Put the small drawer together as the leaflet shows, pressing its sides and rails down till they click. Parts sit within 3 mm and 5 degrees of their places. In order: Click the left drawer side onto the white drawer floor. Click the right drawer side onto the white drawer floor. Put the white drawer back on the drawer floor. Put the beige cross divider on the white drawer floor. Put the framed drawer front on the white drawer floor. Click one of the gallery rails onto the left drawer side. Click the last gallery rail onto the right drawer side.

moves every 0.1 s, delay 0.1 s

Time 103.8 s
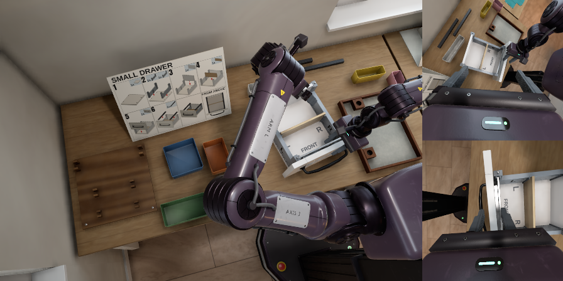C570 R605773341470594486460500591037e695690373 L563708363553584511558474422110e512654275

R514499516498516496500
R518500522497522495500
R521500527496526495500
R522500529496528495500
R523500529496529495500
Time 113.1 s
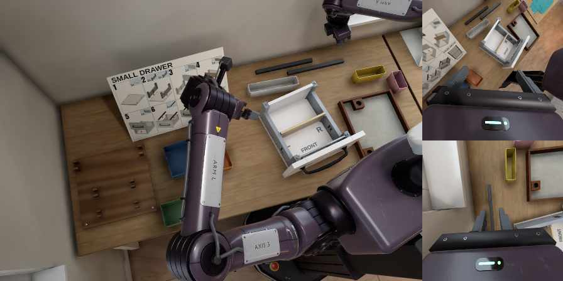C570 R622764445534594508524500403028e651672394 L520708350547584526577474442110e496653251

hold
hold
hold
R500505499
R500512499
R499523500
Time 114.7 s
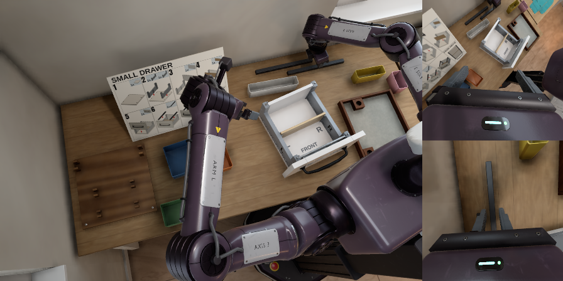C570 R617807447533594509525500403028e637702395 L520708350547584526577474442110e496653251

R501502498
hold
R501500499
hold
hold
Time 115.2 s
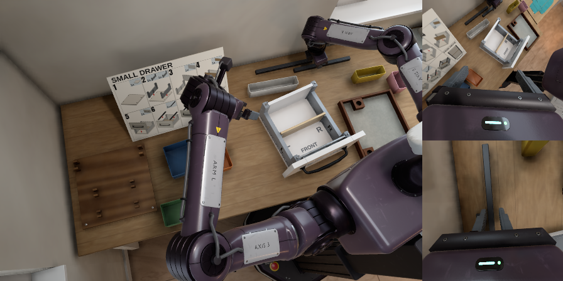C570 R617808447533594509525500403028e637703395 L520708350547584526577474442110e496653251

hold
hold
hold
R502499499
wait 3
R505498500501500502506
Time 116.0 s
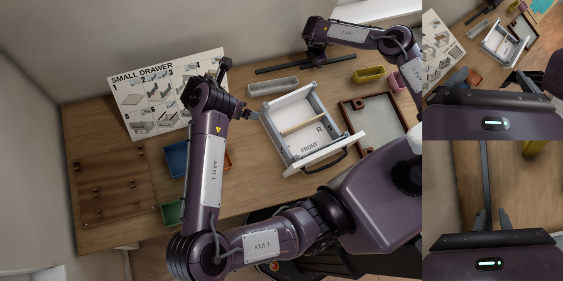C570 R617808447533594509525500403028e638703395 L520708350547584526577474442110e496653251

R509497503503500504500
R515496506506500508500
R520496508508500511500
R525495509508500512500e557497500
R526495509507500510500e554505495
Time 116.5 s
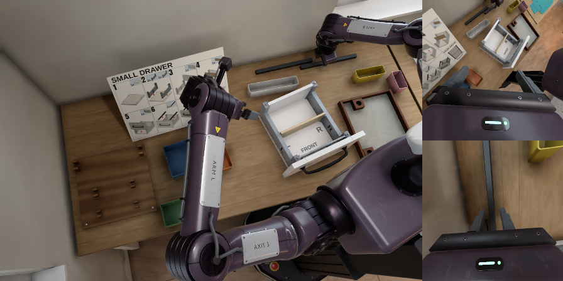C570 R627806452517596521524517404034e660698397 L520708350547584526577474442110e496654251

R520497507504500506500
R511498504502500503500
R504499502
R502499500
R502499499
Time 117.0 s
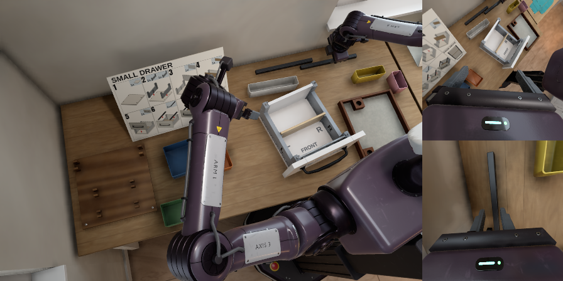C570 R632806454513596524523520405034e671699396 L520708350547584526577474442110e496653251

R502499499500500501500
hold
hold
hold
hold
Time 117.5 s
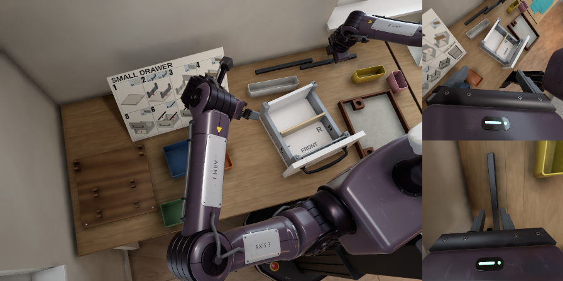C570 R632806454512596524523521405034e671699396 L520708350547584526577474442110e496653251

hold
hold
R500499498
hold
R500499499
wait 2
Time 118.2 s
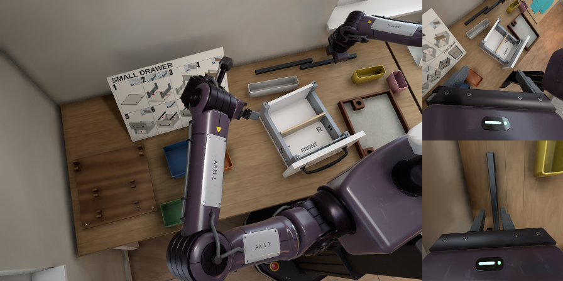C570 R632806454512596524523521405034e671699396 L520708350547584526577474442110e496653251

R500504499
R501510499501500499500
R501513499
R500513499
R500512499
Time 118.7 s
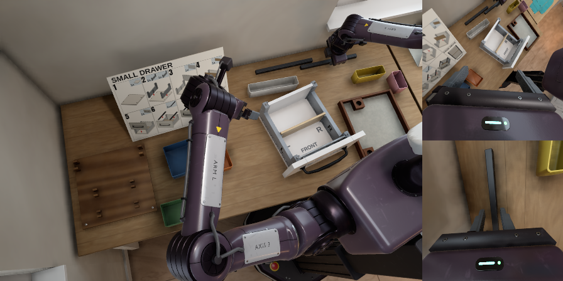C570 R632812454513596524523521405034e669702396 L520708350547584526577474442110e496653251

R500510499
R501506499
hold
hold
R500499498500500500466
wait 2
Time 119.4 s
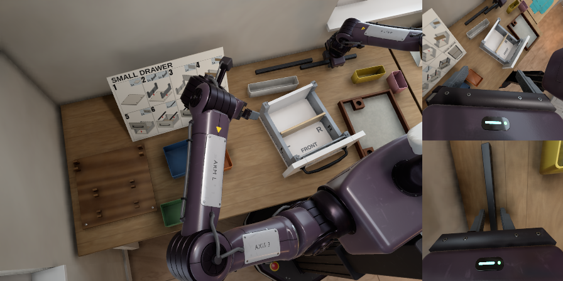C570 R632814454513596524523521405034e668704396 L520708350547584526577474442110e496653251

hold
R501499499
R501499499
R501499499
R501495500
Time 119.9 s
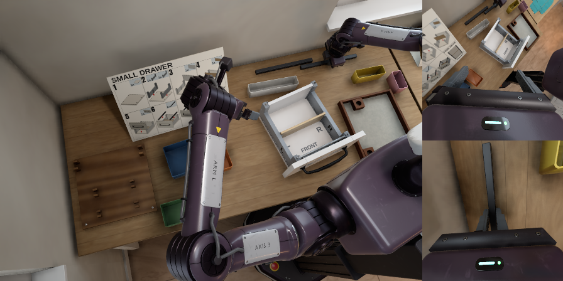C570 R632814454513596524523521405015e668703396 L520708350547584526577474442110e496653251

R501488500
R500478499
R500472498
R501475499
R501484499
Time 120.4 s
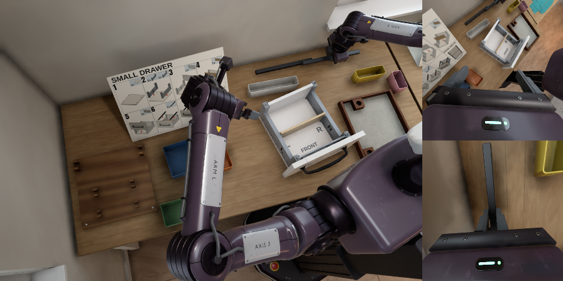C570 R632804454513596524523521405015e672698395 L520708350547584526577474442110e496653251

R500492499
hold
hold
hold
R500493499
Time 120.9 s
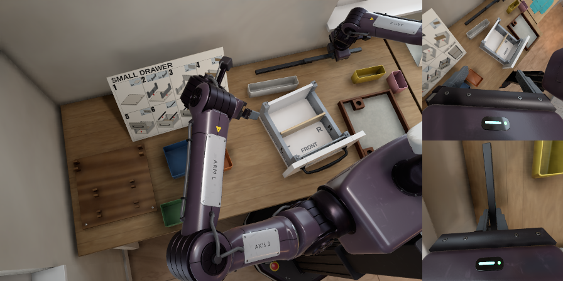C570 R632802454513596524523521405015e672698395 L520708350547584526577474442110e496653251

R500486498500499501500
R497476495500497501500
R493470491500495500500e503484499
R485470485499491500500
R479476478498487500500
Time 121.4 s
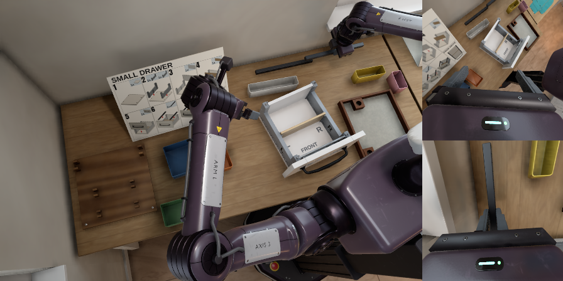C570 R627788449509597525533520408015e676691394 L520708350547584526577474442110e496654251

R475482474499484500500
R473486473499483501500
R473488473499482501500
R474488473499482501500
R474488472500483500500e494491501
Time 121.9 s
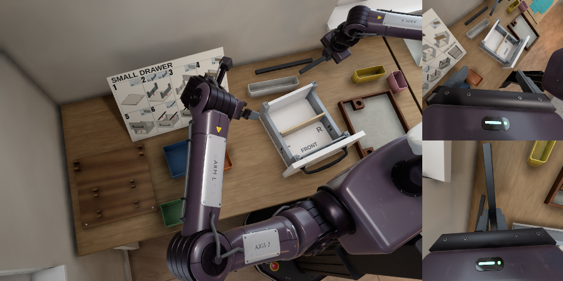C570 R614782436501597525559520422015e677688394 L520708350547584526577474442110e496654251

R473488472500483500500
R473489472500482500500
R475490470500482500500
R476490470501483499500
R476491469501483499500
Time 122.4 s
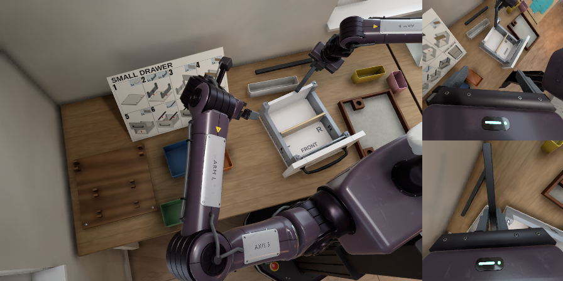C570 R599776421493597525582520446015e673684394 L520708350547584526577474442110e496653251

R476491468500483499500
R477492468500482498500e479492503
R478493467500482497500e476490502
R478494466500483497500
R479494465501483497500
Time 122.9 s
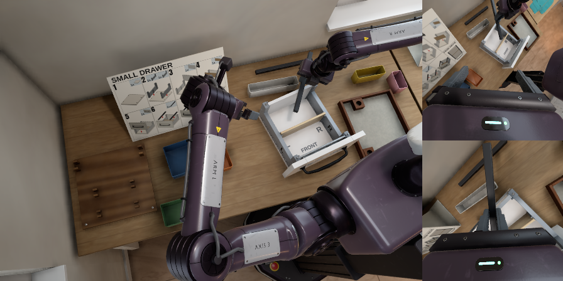C570 R586772403490597522596516476015e662680396 L520708350547584526577474442110e496654251

R480494465501483497500
R481496464500483496500
R482497464499483495500
R481497463500483496500e465490495
R481496463500483496500e462482490
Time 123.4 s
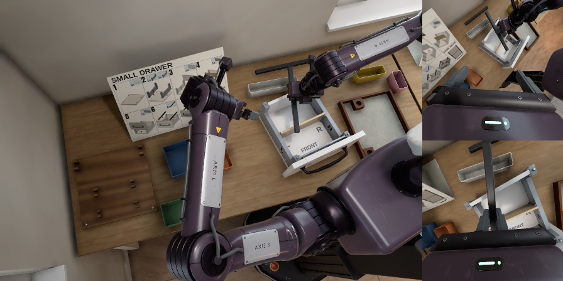C570 R574770383490598519599508509015e645676395 L520708350547584526577474442110e496653251

R482496464500483496500e465484489
R483497465499484496500e467492489
R484499467499485497500
R486503472499487498500
R491512481500491498500
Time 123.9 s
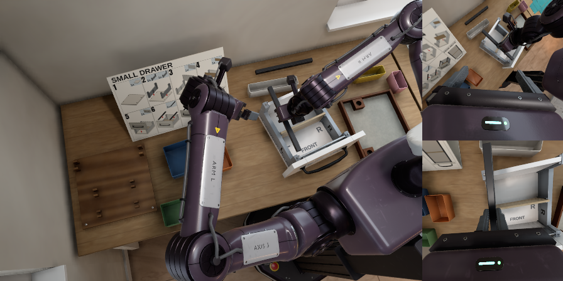C570 R564770365492598516592501538015e627672389 L520708349547584526577474442110e496653251

R496520489500495499500
R499519495
R501513499500499501500
R502506500
R502502499500500500500
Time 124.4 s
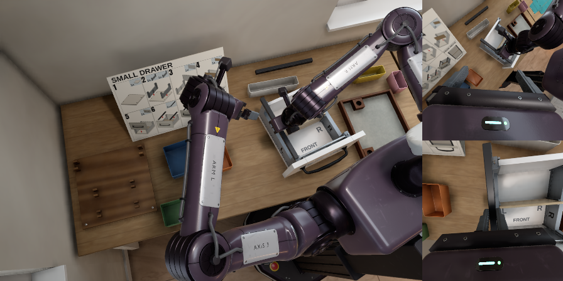C570 R563778362492598515590501543015e622676388 L520708350547584526577474442110e496653251

hold
hold
hold
hold
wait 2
R502499500
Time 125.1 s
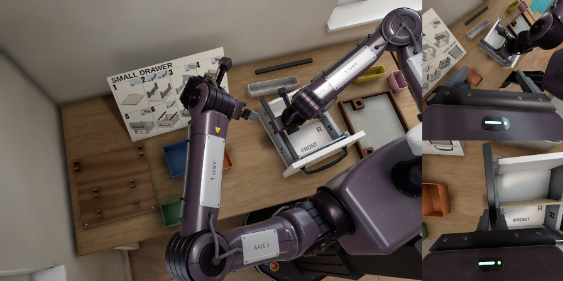C570 R563778362492599515590500543015e622677388 L520708349547584526577474442110e496653251

hold
R502499500
R502499500
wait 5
R502496500
R502492500
R502492499499500503500
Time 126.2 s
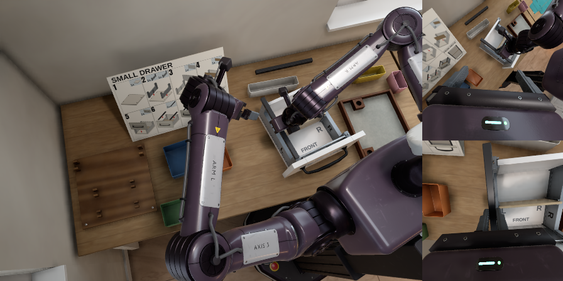C570 R563777362492598515590500543015e623676388 L520708349547584526577474442110e496653251

R502495499498500505500
R502499499497500507500
R502502500497500506500
R502505500498499504500
R501506499
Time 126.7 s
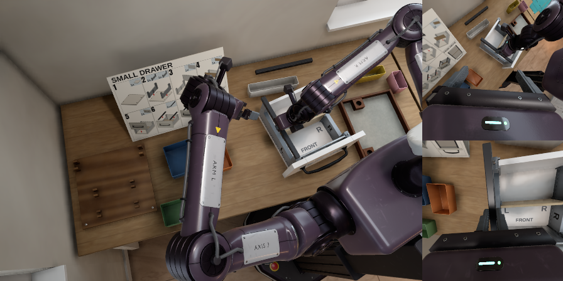C570 R564777362482598511589511543015e631677392 L520708350547584526577474442110e496653251

R501504499
R501501499
hold
hold
hold
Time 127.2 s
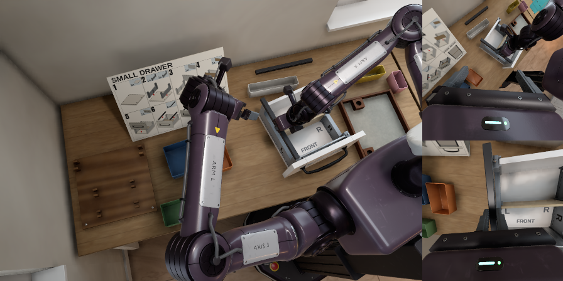C570 R564778362482598511589511543015e631678392 L520708349547584526577474442110e496653251

hold
hold
R501500499
R503501499
R506501499500501501500
R507501499
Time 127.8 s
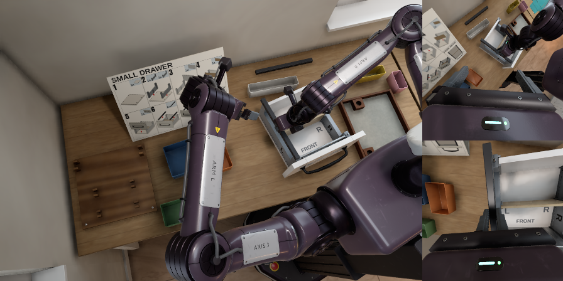C570 R564779362482598511590512543015e631679392 L520708349547584526577474442110e496653251

R507501499500500501500
R506501499500500501500
R505502499500500501500
R503503499
R502504500
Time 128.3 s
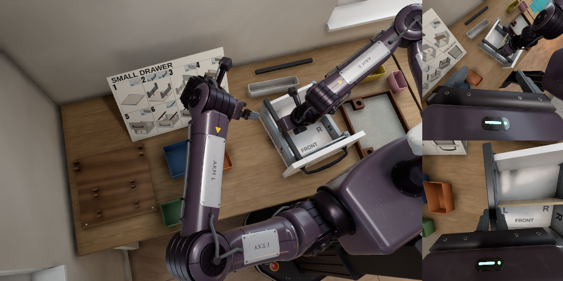C570 R567780361481597511589513543015e633680393 L520708349547584526577474442110e496653251

R501504500
R501503500
R502502499
R502501499
hold
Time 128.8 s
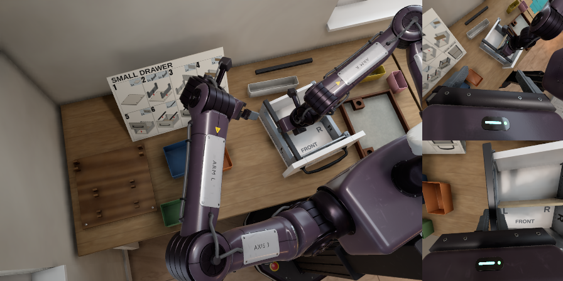C570 R567782362481597511590513543015e633681393 L520708349547584526577474442110e496653251

hold
R501501500
R501504500
R501506499e496502499
R501507499e496501499
R502509499
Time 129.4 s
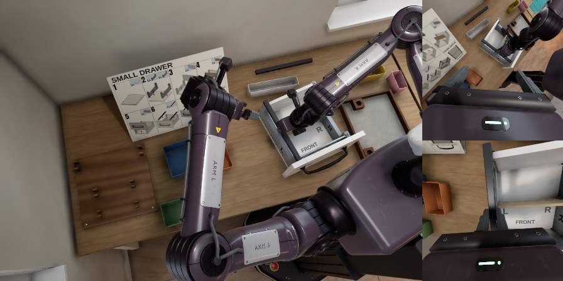C570 R567783362481597511590513543015e632680393 L520708349547584526577474442110e496653251

R502511499
hold
hold
R501507499500500500500
R501503499500500500521
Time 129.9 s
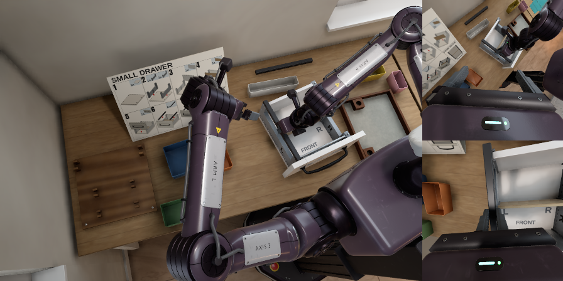C570 R566783362480597512590513543015e632681393 L520708349547584526577474442110e496653251

R501502499
hold
hold
hold
hold
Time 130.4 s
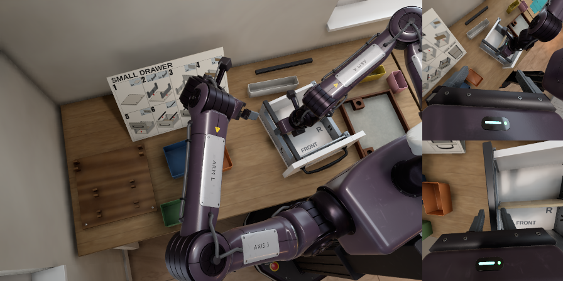C570 R566784361480597512590513543036e631681393 L520708349547584526577474442110e496653251

hold
R501494500
R501488500
R502481500
R502478502501499500497
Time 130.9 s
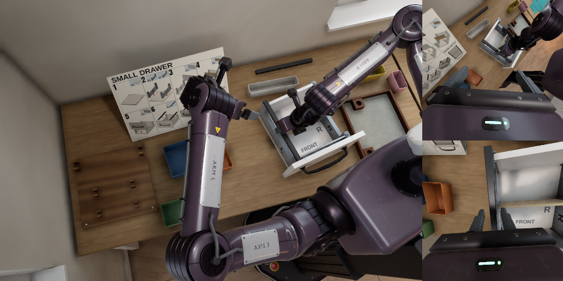C570 R566779362480597512590513543036e633678393 L520708350547584526577474442110e496653251

R503484509502496500500
R504493517503492499500
R506500526504489498500
R507503533505486498500
R508503536505484497500
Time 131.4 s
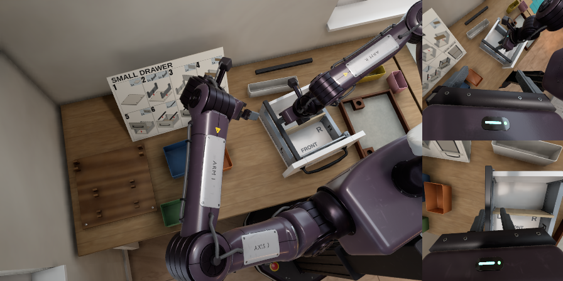C570 R568776373480597515581508558033e640675394 L520708349547584526577474442110e496653251

R508503537506484497500e515495501
R508503537506484497500e512495500
R507502536505484497500
R507503536505484497500
R508503536506484496500
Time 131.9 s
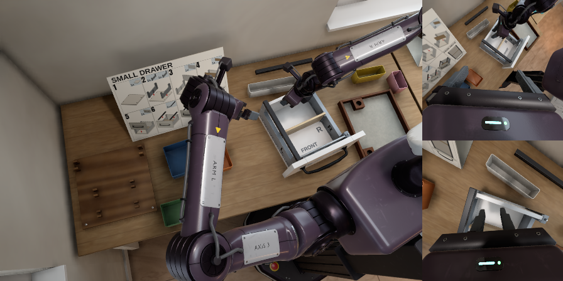C570 R572778394481596518560496580033e648673394 L520708349547584526577474442110e496653251

R508503536505484496500e508506502
R508503536505484496500e509509503
R508503536505485495500e508513504
R508503535504485494500e503510503
R509503535504484494500e500508502
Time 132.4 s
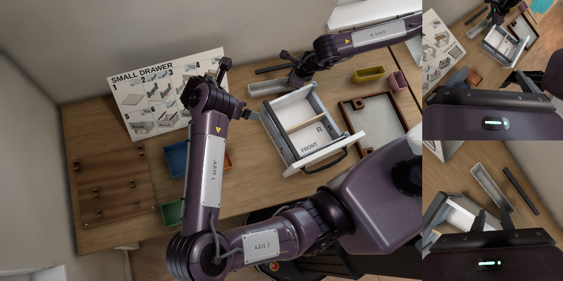C570 R576780414484596522532484593033e652677395 L520708350547584526577474442110e496653251

R508503535504484494500e500509502
R508503535504484494500e496509502
R508503535503484494500e491502500
R508503535503485493500e487500499
R507501535503485493500e486508501
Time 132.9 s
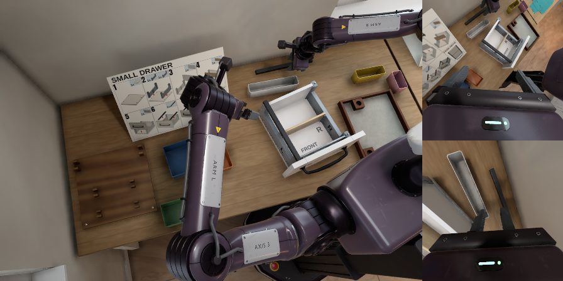C570 R580782434489597524500476597033e649679396 L520708350547584526577474442110e496654251

R507502532503485494500e489512502
R507503528502487495500
R506501520502491496500
R504500511501495497500e492507500
R502500505501498499500e496509501
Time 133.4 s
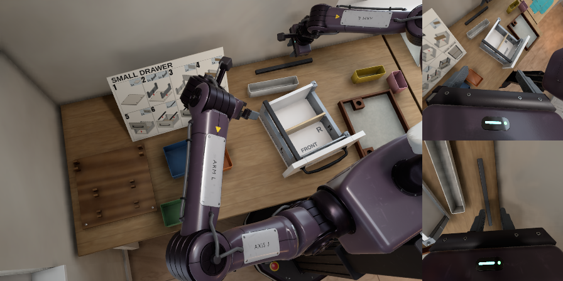C570 R582783448494597525478475594033e645683396 L520708350547584526577474442110e496653251

Re499508501
R502499501500500500500
hold
R501499499
hold
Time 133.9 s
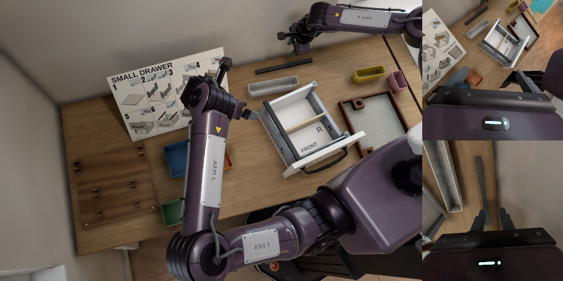C570 R582783448494597525477475594033e646684396 L520708350547584526577474442110e496653251

hold
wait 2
R501505499
R501512499
R501523499
R500532500501499500500
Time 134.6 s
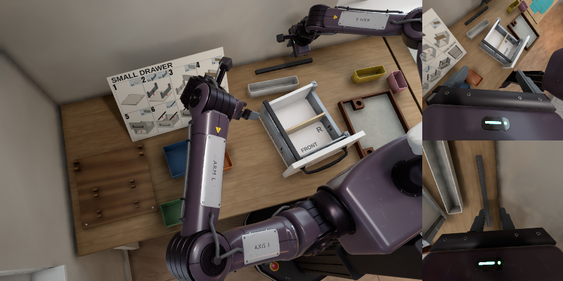C570 R582791448494597525477475594033e644688397 L520708349547584526577474442110e496653251

R500537499
R500534499
R501524499
R501513499
R501506499
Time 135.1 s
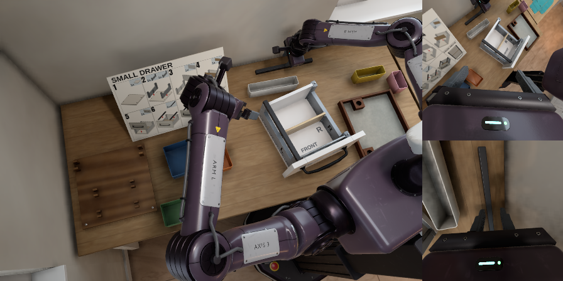C570 R582805448494597525476474594033e640697396 L520708350547584526577474442110e496653251

R502502499
hold
R501500499
hold
hold
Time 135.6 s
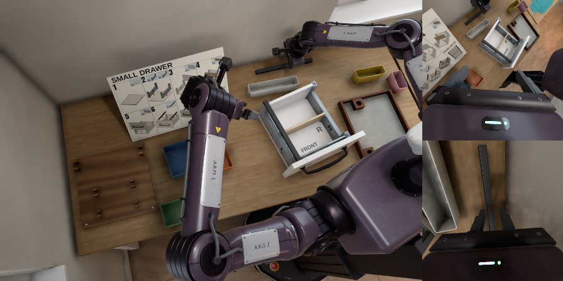C570 R582806448494597525477474594033e640698396 L520708350547584526577474442110e496653251

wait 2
R501504499
R502510499
R502513499
R501513500500501500500
R501513499e494516497
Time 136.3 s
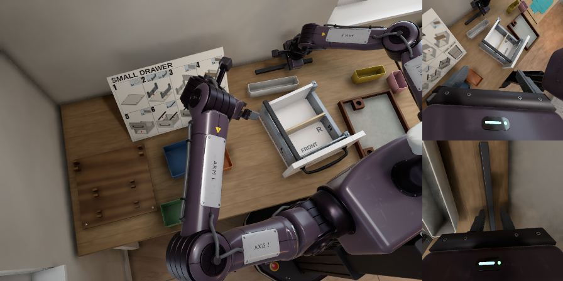C570 R582810448494597525477474594033e638701396 L520708350547584526577474442110e496653251

R501511499e497515497
R502506499
R501501499
hold
R501499499500500500466
hold
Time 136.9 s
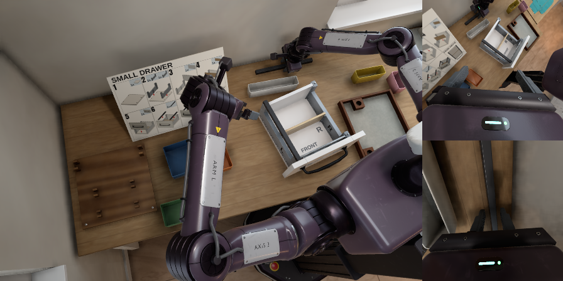C570 R582814448494597525477474594033e638705395 L520708349547584526577474442110e496653251

hold
hold
hold
hold
R502499499
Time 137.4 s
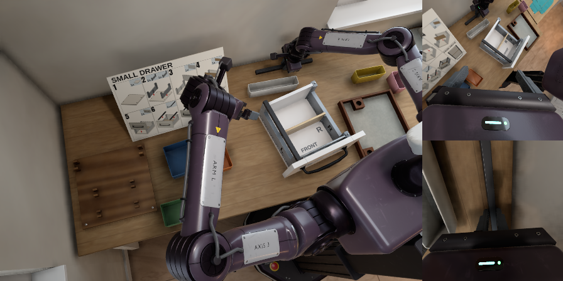C570 R582814448494597525477474594016e638705395 L520708349547584526577474442110e496653251

R502494499
R501488500
R501478500
R501472499
R501476499
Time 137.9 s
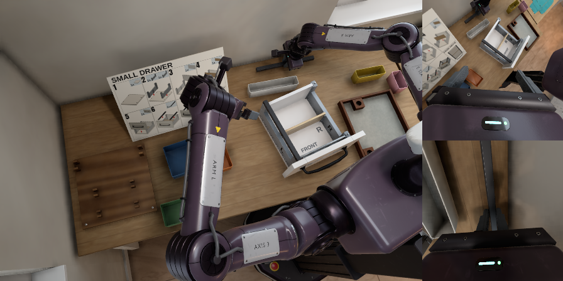C570 R582806448494597525477474594016e641699396 L520708350547584526577474442110e496653251

R501484499
R501492499
hold
R501499499
hold
